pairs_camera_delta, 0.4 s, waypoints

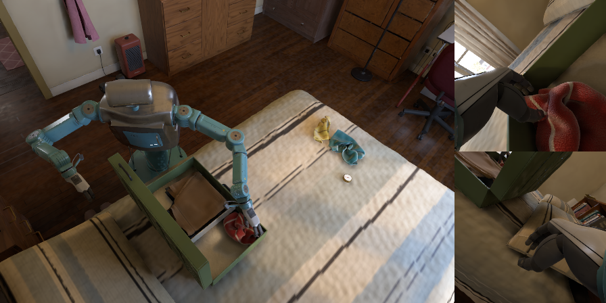R -672 214 1396, 3 69 73, 70 50 -50, 33, tips 15 22 125, 21 71 126, 4 71 126. L 121 387 1413, 5 73 68, -61 -52 60, 49, tips 15 -16 125, 21 -79 126, 4 -82 126. Base. Camera 1409, 7 -61 -79

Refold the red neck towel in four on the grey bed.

R: position x=+0 y=+0 z=+0 grip=+1 thumb thumb_x=+0 thumb_y=+0 thumb_z=+0 index index_x=+0 index_y=+0 index_z=+0 middle middle_x=+0 middle_y=+0 middle_z=+0 | L: position x=+0 y=+0 z=+1 rotation rx=-0.2 ry=+0.0 rz=+0.1 grip=-2 thumb thumb_x=+0 thumb_y=-1 thumb_z=+0 index index_x=+0 index_y=+2 index_z=+0 middle middle_x=+0 middle_y=+3 middle_z=+0 | base forward=+0 left=+0 turn_left=+0.0
